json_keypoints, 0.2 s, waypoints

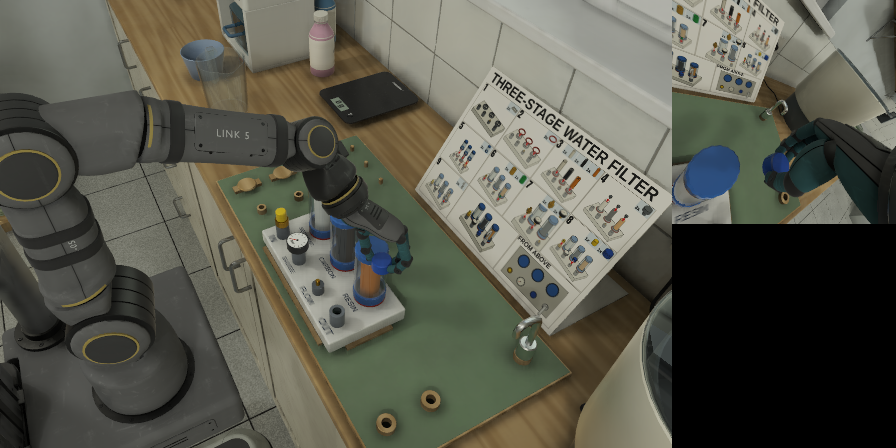R 428 -62 207, 1 0 -100, 62 -78 0, 22, tips 13 22 104, 18 57 105, 3 58 105. Base. Camera 133 -490 822, 32 61 -72, 89 -46 -1
{"arm": {"points": [426.8, -62.8, 326.6, 414.5, -45.7, 206.6, 441.0, -78.9, 206.7], "thumb": [12.8, 22.4, 104.1], "index": [17.9, 57.2, 105.1], "middle": [3.3, 57.6, 104.9]}, "base": [0.0, 0.0, 0.000]}

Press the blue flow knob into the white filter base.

{"arm": {"points": [397.2, -5.8, 328.4, 390.3, 6.2, 208.4, 403.6, -17.9, 208.4], "thumb": [14.7, 41.2, 98.1], "index": [17.3, 45.5, 101.3], "middle": [4.1, 51.5, 102.9]}, "base": [0.0, -0.2, 0.000]}
